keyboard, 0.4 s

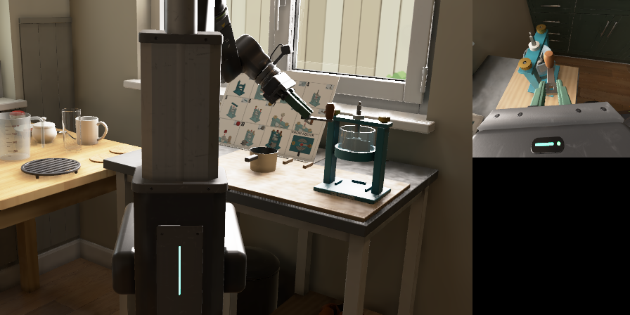R 189 278 1460, 74 63 -25, -32 0 -95, 21. Base. Camera 505, 1 27 96, 100 -3 0

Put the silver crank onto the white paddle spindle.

> d79 r46 s5 e9 x20
